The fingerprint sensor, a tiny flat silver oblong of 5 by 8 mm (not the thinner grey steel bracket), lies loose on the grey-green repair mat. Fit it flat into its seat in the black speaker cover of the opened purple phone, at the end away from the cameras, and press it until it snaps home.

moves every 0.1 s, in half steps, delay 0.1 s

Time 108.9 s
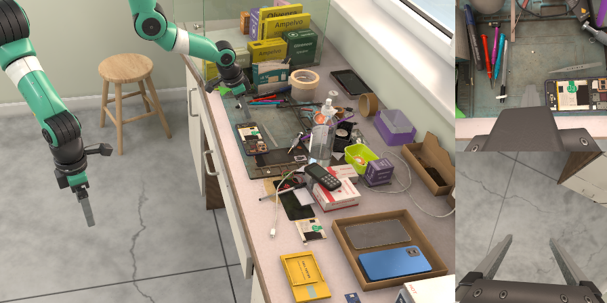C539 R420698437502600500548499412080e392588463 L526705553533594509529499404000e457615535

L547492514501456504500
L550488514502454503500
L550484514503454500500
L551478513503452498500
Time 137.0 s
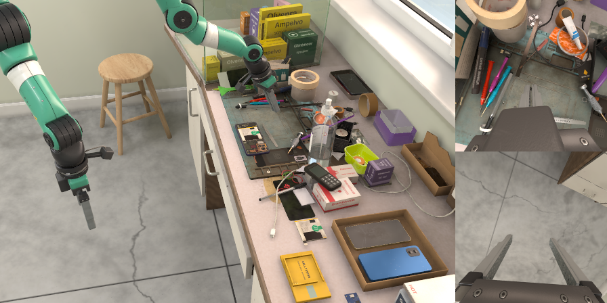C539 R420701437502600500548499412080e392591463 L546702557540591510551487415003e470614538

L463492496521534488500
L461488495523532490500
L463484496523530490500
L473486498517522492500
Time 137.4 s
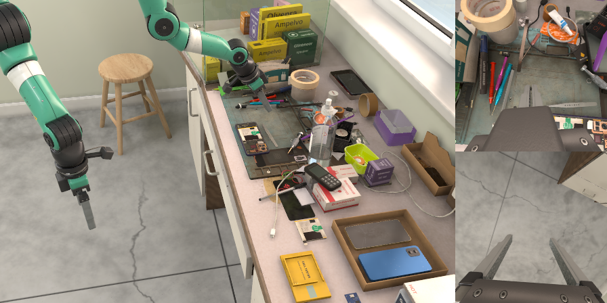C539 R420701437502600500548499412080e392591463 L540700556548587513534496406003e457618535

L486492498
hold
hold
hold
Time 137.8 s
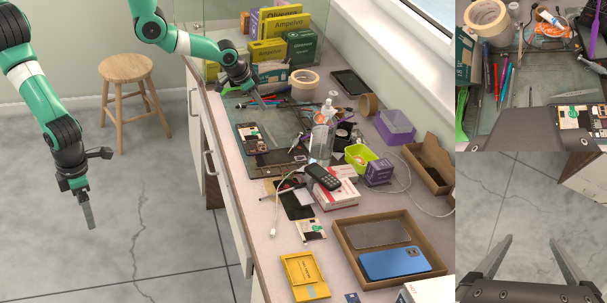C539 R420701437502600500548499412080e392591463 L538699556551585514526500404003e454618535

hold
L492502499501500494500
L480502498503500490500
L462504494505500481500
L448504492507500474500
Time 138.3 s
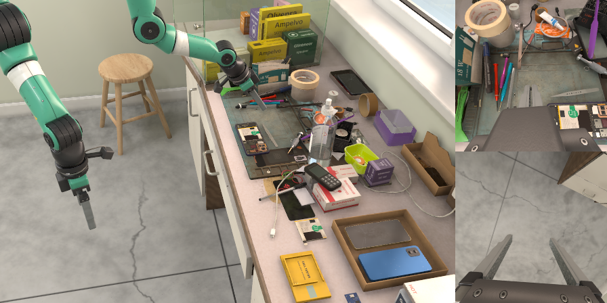C539 R420701437502600500548499412080e392591463 L536699556554583515526500404003e449619534

L437504491508498468500
L433504492510498464500
L433504492510498464500
L434504491510500464500
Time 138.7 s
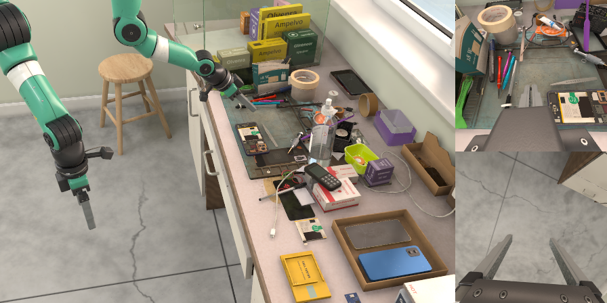C539 R420701437502600500548499412080e392591463 L526700555567572519527500404003e436618530

L445502492508500471500
L459500494506500478500
L476500496504500486500
L489500499
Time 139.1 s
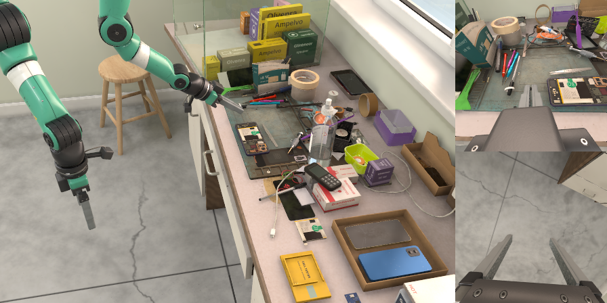C539 R420701437502600500548499412080e392591463 L518700553578559522527500404003e431617528

hold
hold
hold
hold
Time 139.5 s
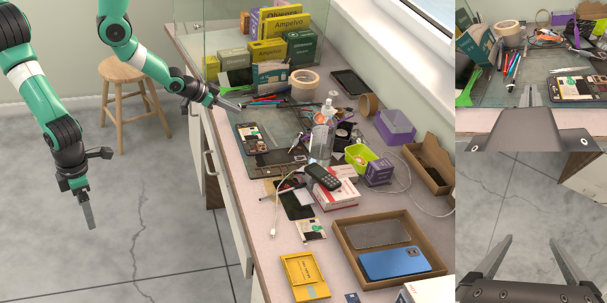C539 R420701437502600500548499412080e392591463 L517700553579557522527500404003e431617528

R500502500
R500504500e500504500 L500498500
R500510500e500508500 Le489508499
R500516500e502514499 Le483514495
R500522500e502522499 Le478518494
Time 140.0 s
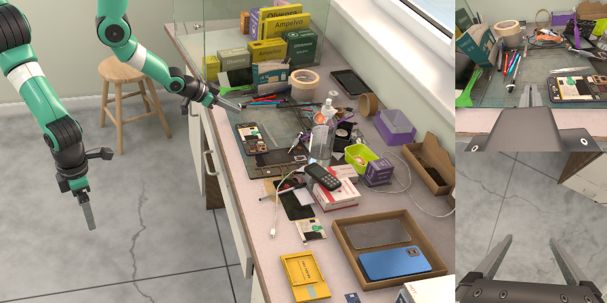C539 R420702437502600500548499412080e392592463 L517700553579557522527500404003e430618528

R500528500e502528499 Le475524491
R500534500e502534499 Le471528492
R500540500e502538499 Le468532492
R500532500e502530499 Le475526494
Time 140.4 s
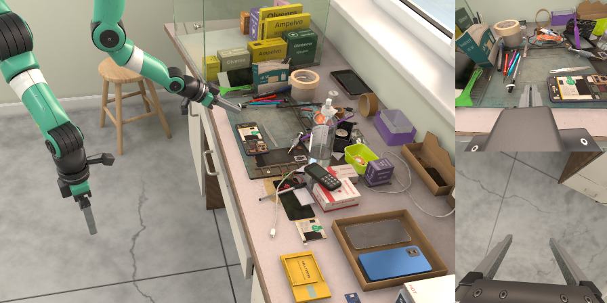C539 R420707438503600499548498412080e391597464 L517700553579558522527500404003e426621527

Re508520494 Le478524494
Re513510487 Le478524494
Re514508486 Le478524494
Re514506486 Le478524494
Re514506486 Le478524494
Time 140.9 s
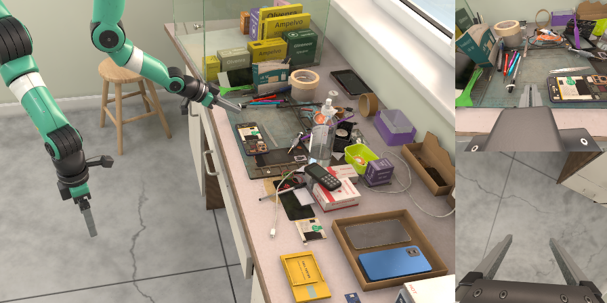C539 R419708438504600498548496412080e390599465 L517700553579557522527500404003e426621527

Re516506485 Le478524494
Re516506485 Le478524494
Re516506485 Le478524494
Re516506485 Le478524494
Re516506485 Le478524494
Re516506485 Le478524494
Re490532510 L500498500e486514496
Re516506485 Le478524494
Re518500484 L500500500e481522495
hold
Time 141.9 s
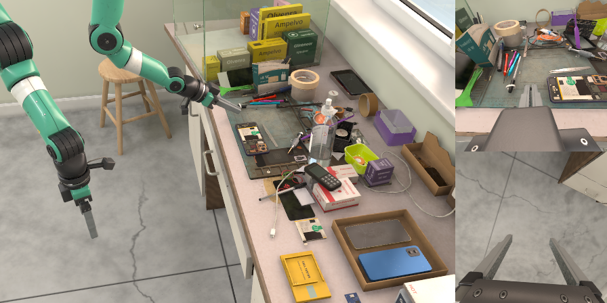C539 R420710438502600499548498412080e389602465 L516700553579558523527500404003e424623527

hold
hold
L500498503502500496500
L499494498503502490500
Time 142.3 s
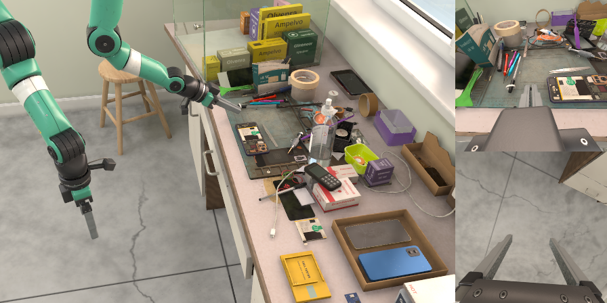C539 R420710437502600500548499412080e392600463 L517700553579557523527500404003e424624526

L498484497504502479500
L495474497508502471500
L493462498509500463500
L493452501511500459500
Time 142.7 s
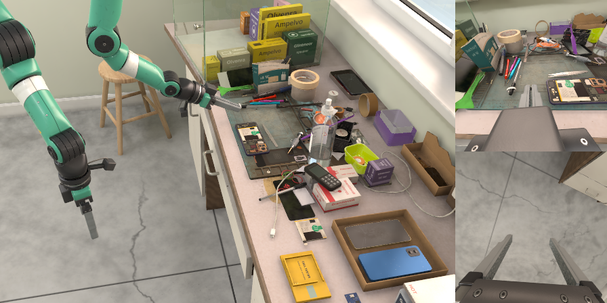C539 R420710437502600500548499412080e392600463 L516696553586545524527500404003e423624526

L493444501511500456500
L493438501513500455500
L493436498513500455500
L493432498514500456500
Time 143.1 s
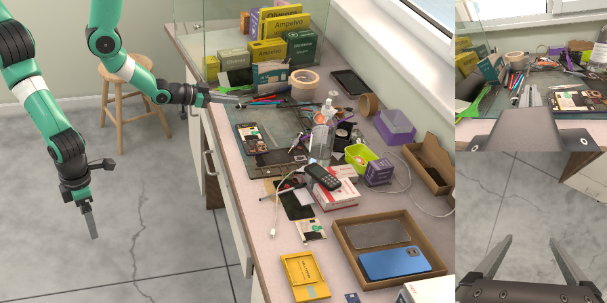C539 R420710437502600500548499412080e392600463 L515687553594521526527500404003e424624525

L492432499512500457500
L492434499512500460500
L494448499510500467500
L496462498507500477500
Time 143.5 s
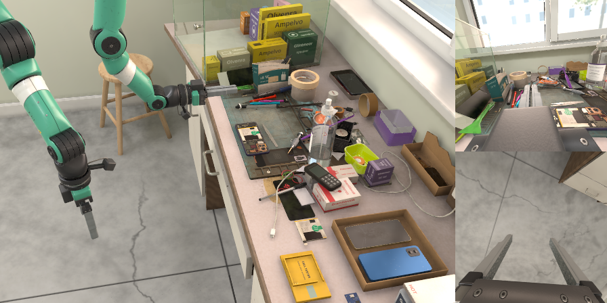C539 R420710437502600500548499412080e392600463 L514677552596498527527500404003e427625526

hold
L500490500
L500496500500500497500
hold
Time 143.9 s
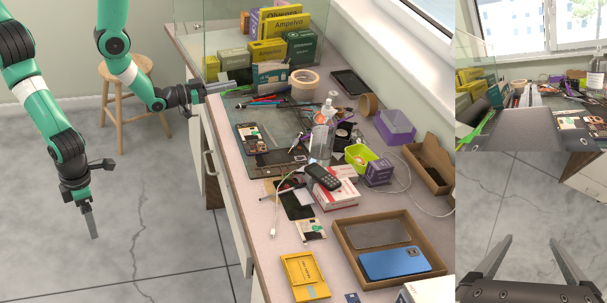C539 R420710437502600500548499412080e392600463 L513674552596492527527500404003e429626526

hold
hold
R500502500 L500502500
R500508500e498510501 L500508500e500508500
R500522500e500522500 L500522500e500522500
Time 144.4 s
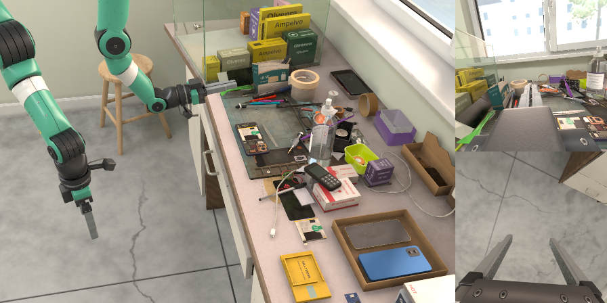C539 R420710437502600500548499412080e391600464 L513674552596491527527500404003e429626527

R500540500e500540500 L500538500e500538500
R502556499e484574515 L500556500e508552504
R502566499e476594524 L500566500e515560506
R500568500e479590519 L500566500e514560504
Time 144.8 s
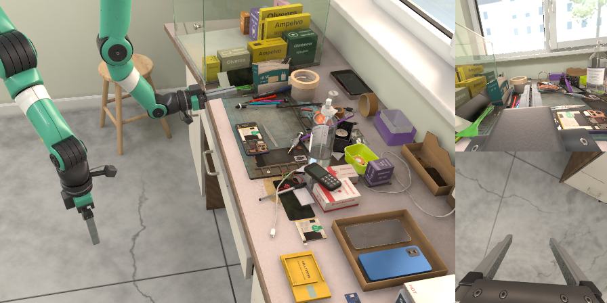C539 R420718437502600500548499412080e390610465 L513682552596491527527500404003e431633527

R500564500e490574510 L500564500e507560502
R502564499e494566505 L500564500e507560502
R502562499e498562501 L500560500e501560502
R500562500e498562501 L501560502e501560502
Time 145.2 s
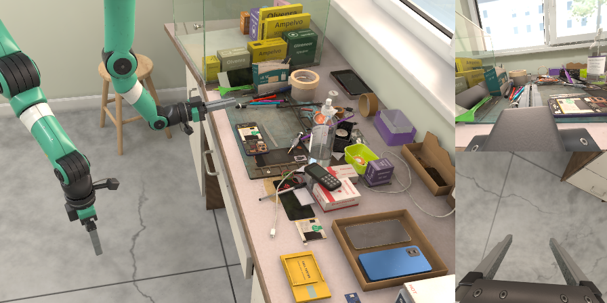C539 R420728438502600499548498412080e388622467 L513693552596491527527500404003e432643527

R502560499e502558499 L500558500e497558500
R502552499e518534484 L500552500e488556494
R502538499e527508473 L500538500e482546494
hold
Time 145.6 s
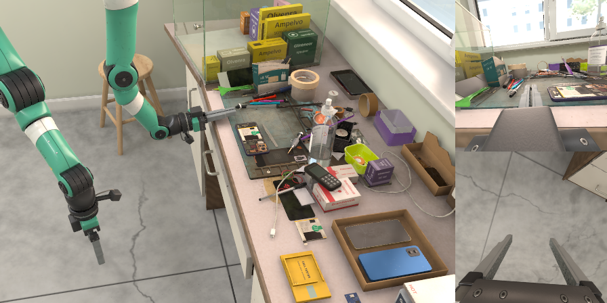C539 R420737438502600500548499412080e390629465 L514701553596491527527500404003e430653527

hold
hold
hold
hold
hold
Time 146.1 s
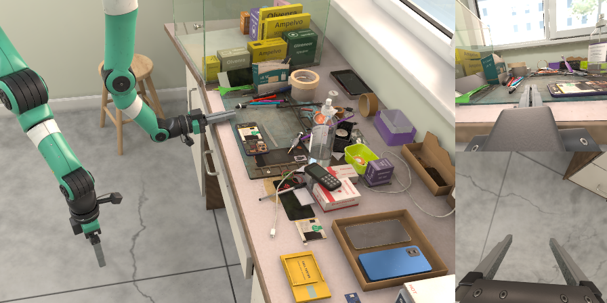C539 R420738437502600500548499412080e392628463 L514702553596491527527500404003e429654526

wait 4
L500502500500500497500
L500504500
L500506500501500494500
L499506498501500494500
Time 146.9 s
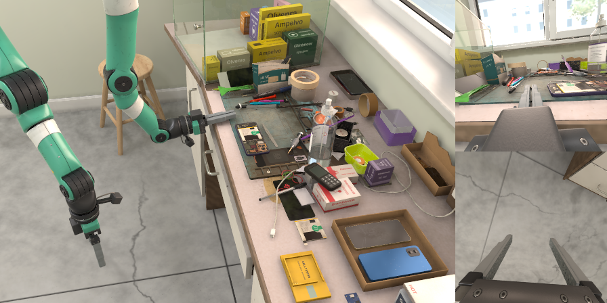C539 R420738437502600500548499412080e392628463 L514703553596490527527500404003e431655527

hold
hold
hold
hold
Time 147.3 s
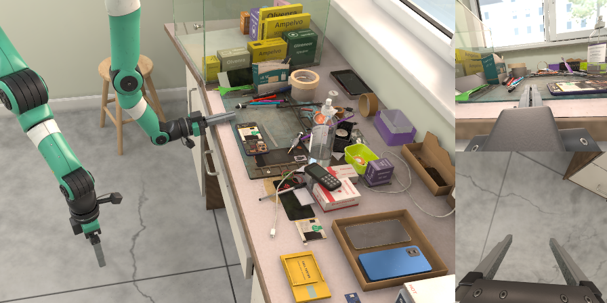C539 R420738437502600500548499412080e392628463 L513703552596488527527500404003e434655529

hold
L500500500500500500511
hold
hold
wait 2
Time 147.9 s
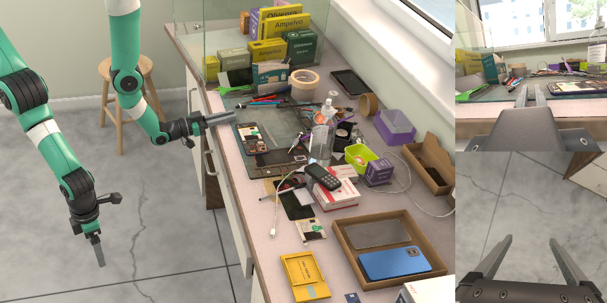C539 R420738437502600500548499412080e392628463 L513703552596488527527500404014e434655529

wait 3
R500498500 L500498500
R500492500e500490500 L500490500e502490499
R500480500e498480501 L500478500e502478499
R500464500e497468502 L500464500e503464500
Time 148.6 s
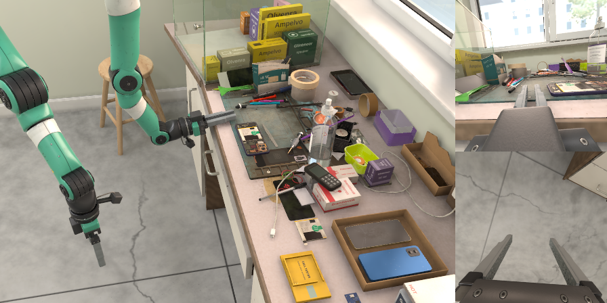C539 R420737437502600500548499412080e392627463 L513702552596488527527500404014e434654528

R500452500e503448498 L500452500e499452498
R500440500e506438495 L500440500e487446493
R500432500e506434495 L500432500e480440490
R498432501e503436498 L500432500e484438492
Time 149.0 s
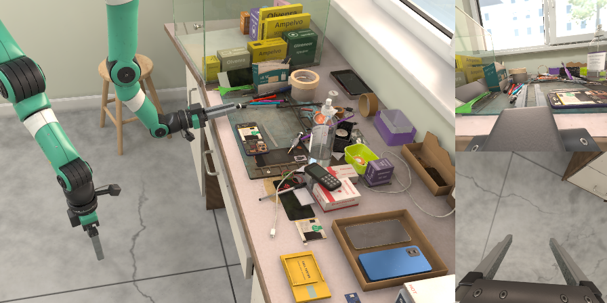C539 R420728437502600500548499412080e392618463 L513693552596488527527500404014e432645528

R498436501e502440499 L500438500e495440497
R498436501e500440500 L500438500e499440498
R498438501e500442500 L500440500e500442500
R498438501e500442500 L500440500e502442499
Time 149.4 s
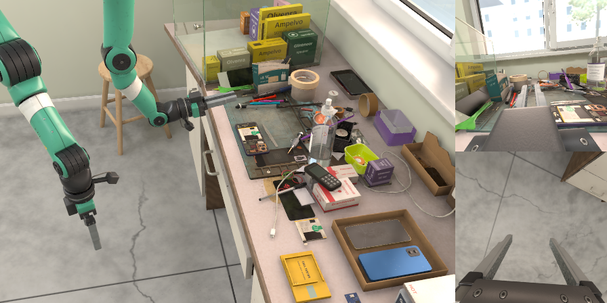C539 R420717437501600500548500412080e393607462 L513682552596488527527500404014e431635527

R498436501e500440500 L500438500e499440498
R498438501e500440500 L500438500e499440498
R498440501e500442500 L500440500e500442500
R498440501e500442500 L500442500e501442502
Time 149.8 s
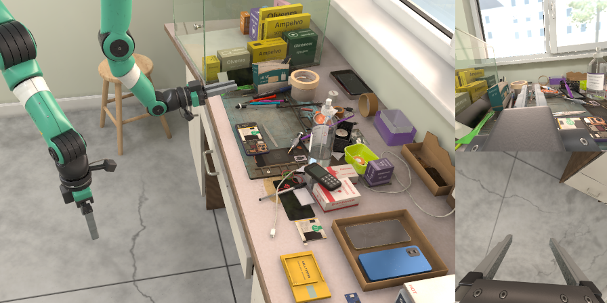C539 R420707437501600500548500412080e393597463 L513672552596488527527500404014e431625527

R498438501e500442500 L500440500e503442500
R498436501e500440500 L500438500e499440498
R498438501e500440500 L500440500e499440498
R498438501e500442500 L500442500e500442500
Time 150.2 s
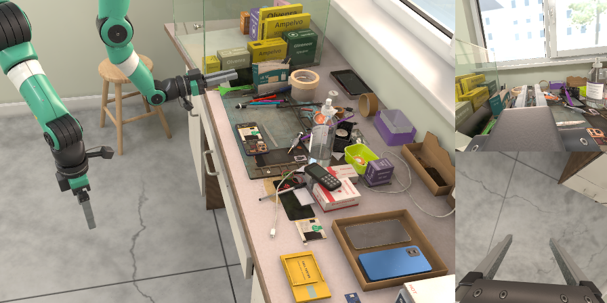C539 R420697437501600500548500412080e393587463 L513662552596488527527500404014e431615527

R498442501e498442501 L500444500e507442502
R498450501e495448504 L500450500e518444506
R498460501e493464508 L500462500e519454508
R498474501e495478507 L500474500e514470504
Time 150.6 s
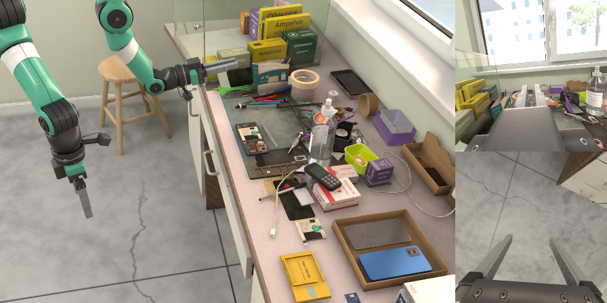C539 R420689437502600500548499412080e392579463 L513654552596488527527500404014e433606528

hold
hold
hold
L500500500
hold
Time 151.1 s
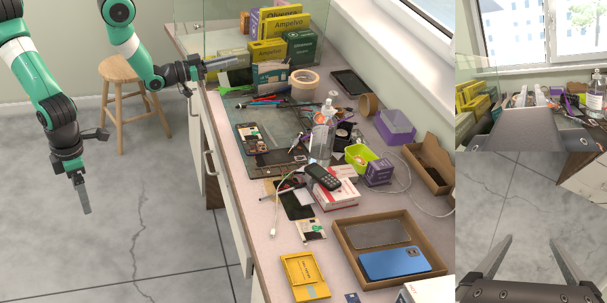C539 R420687437502600500548499412080e391578463 L513653552596488527527500404014e434604528

hold
L503502500498500501500
L505508503494500502500
L512516506489500506500
L516526508483500508500
L523536510476500511500
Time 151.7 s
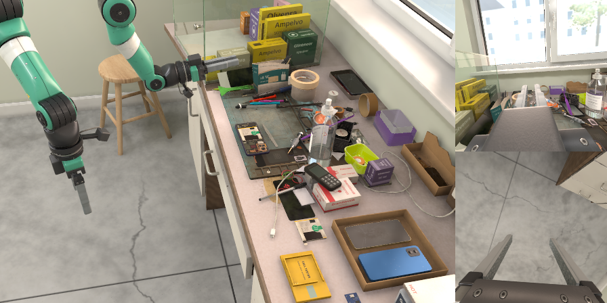C539 R420687437502600500548499412080e391577463 L514654553596491527527496404014e435604529

L527546515467500513500
L531554517461498515500
L532560518458496518500
L532564515456496519500
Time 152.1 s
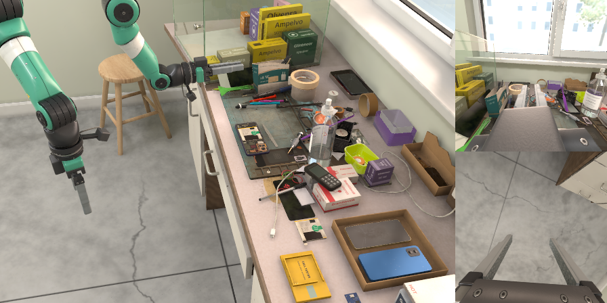C539 R420687437502600500548499412080e391577463 L519662555596502528528481406014e438605530

L531564517455494520500
L527564515455492520500
L524562514455490520500
L520560512455488520500
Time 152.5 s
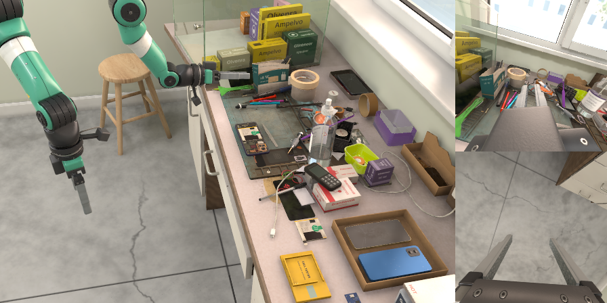C539 R420687437502600500548499412080e391577463 L524672558594520529534461414014e442605532

L519558511455486520500
L515556509455486520500
L511554507455484520500
L506552508456482519500
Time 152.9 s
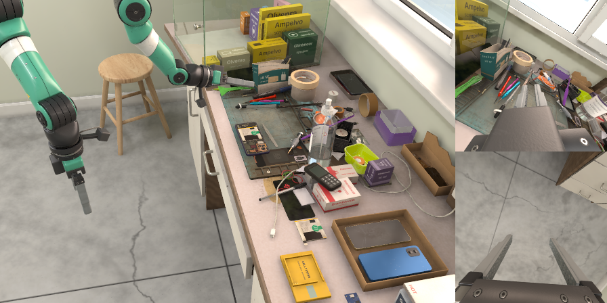C539 R420687437502600500548499412080e391577463 L527681559589537528545446429014e445605533

L505550506458480521500
L501548504459478519500
L500546503459478519500
L496542501459476519500
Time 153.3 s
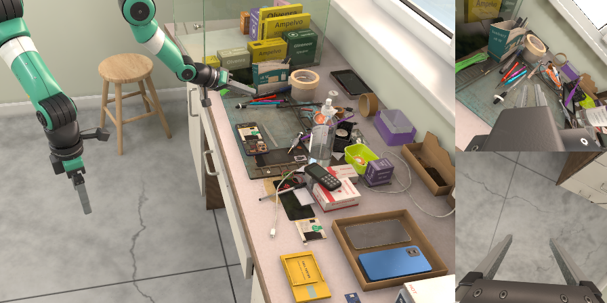C539 R420687437502600500548499412080e391577463 L527690560580553527559436450014e447605533

L493538501460476521500
L489534499462474522500
R500500500 L486532496463474521500
L483528495463472521500
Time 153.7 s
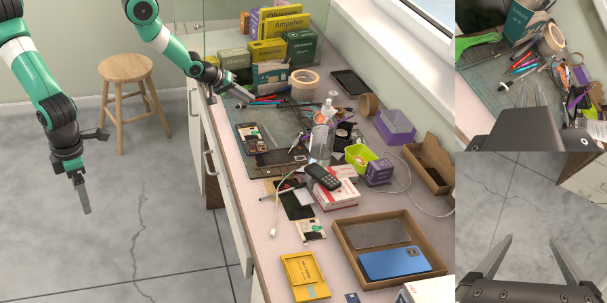C539 R420687437502600500548499412080e391577463 L526696561570567524572435473014e449605534

L482526494465470520500
L479522493466468522500
L477518493469468522500
L474516493470466523500
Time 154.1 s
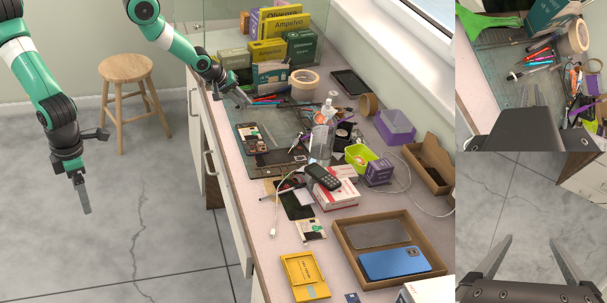C539 R420687437502600500548499412080e391578463 L523700559557579520581442499014e450605534

L471514489470466523500
L473512488472466522500
L473510488473466524500
L472508487474464525500
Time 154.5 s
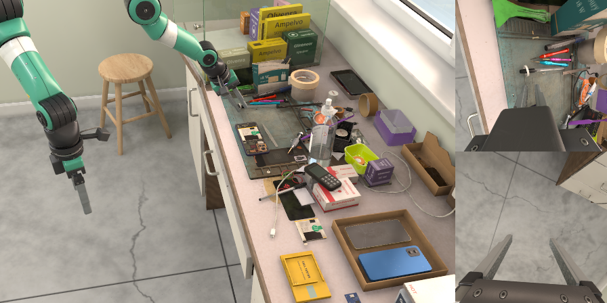C539 R420687437502600500548499412080e391578464 L519702558543589516586454524014e451605534

L473508488476464524500
L476508489477462526500
L479508489480462526500
L483510488481462528500
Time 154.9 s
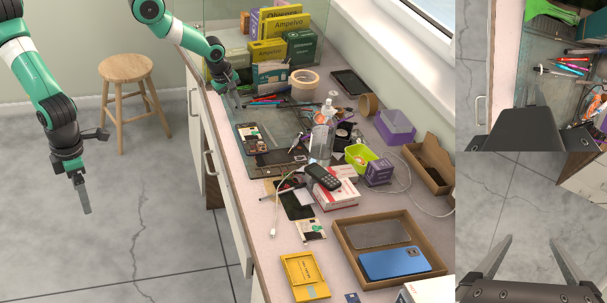C539 R420687437502600500548499412080e391578463 L514704556527596510583471547014e455604536

L487508490483464526500
L491508492484464525500
L495504494486468524500
L498502494489472521500
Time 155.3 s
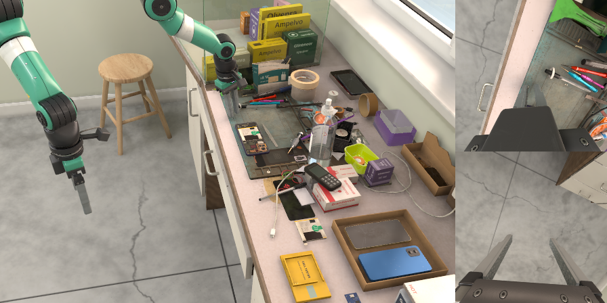C539 R420687437502600500548499412080e391578463 L512705554511599505574488566014e464602539

L499500496491478517500
L500500497494484512500
R500500500 L499500498496488508500
hold
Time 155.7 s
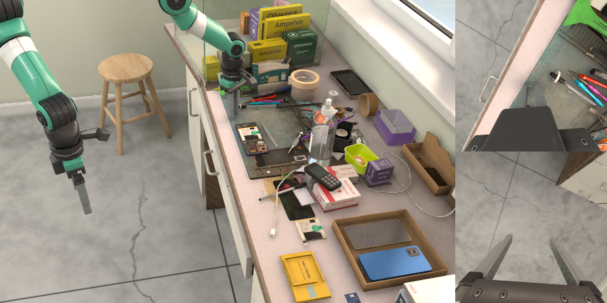C539 R420687437502600500548499412080e391578463 L512705554502600501566498575014e471600541

hold
hold
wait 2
L502502499
L502506499
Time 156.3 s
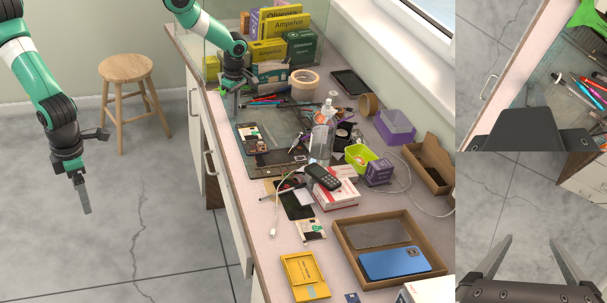C539 R420687437502600500548499412080e391578464 L512705553500600500565500576014e472599541

L502510499
L499510498
hold
hold
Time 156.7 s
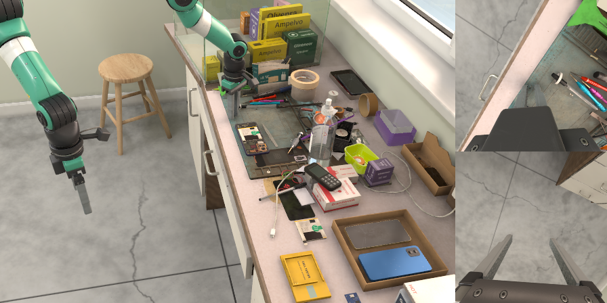C539 R420687437502600500548499412080e391578464 L512707553500600500565500576014e475598542

hold
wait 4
L500502500
hold
L500502500
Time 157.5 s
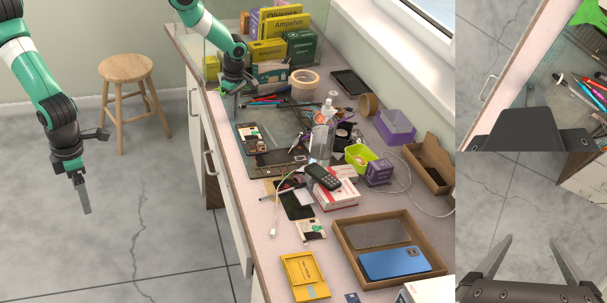C539 R420687437502600500548499412080e391578464 L512707553500600500565500576014e476598542

L500502500501500502500
hold
hold
hold
